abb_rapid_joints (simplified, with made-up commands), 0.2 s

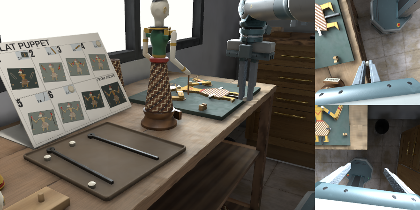R joints 107 33 -79 128 -66 97 -82, 416 -114 286, 0 0 -100, 0 -100 0, 128. L joints 76 94 -81 132 87 -86 -48, 361 484 98, 0 0 -100, -100 -6 0, 15. Torso joints 613. Base. Camera -33 1355 365, 62 -72 -31, -76 -65 0
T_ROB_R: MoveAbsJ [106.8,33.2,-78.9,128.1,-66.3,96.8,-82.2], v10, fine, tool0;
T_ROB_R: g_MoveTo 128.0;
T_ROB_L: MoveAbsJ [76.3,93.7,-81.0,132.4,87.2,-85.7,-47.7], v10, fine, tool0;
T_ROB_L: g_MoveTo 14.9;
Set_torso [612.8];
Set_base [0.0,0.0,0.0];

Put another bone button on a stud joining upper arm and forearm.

T_ROB_R: MoveAbsJ [106.9,33.0,-78.9,128.1,-66.2,96.8,-82.1], v200, fine, tool0;
T_ROB_L: MoveAbsJ [76.3,93.9,-81.0,132.4,87.2,-85.6,-47.9], v200, fine, tool0;
T_ROB_L: g_MoveTo 0.0;
Set_base [0.8,-34.2,0.0];
